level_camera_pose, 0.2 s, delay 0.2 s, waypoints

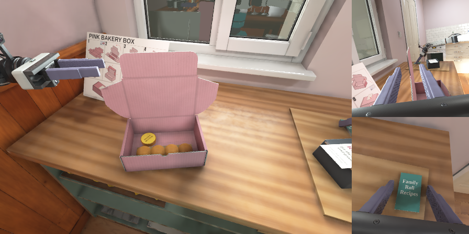R 691 426 437, 16 79 60, 97 0 -25, 79. L -213 182 413, 100 0 9, 9 -2 -100, 44. Base. Camera 455, 0 66 75, 100 0 0
R673607359516579560597500475079 L447546353600500509509498400044 B500500500

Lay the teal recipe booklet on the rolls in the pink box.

R673607359515579560597500475045 L447546353600501509509499400044
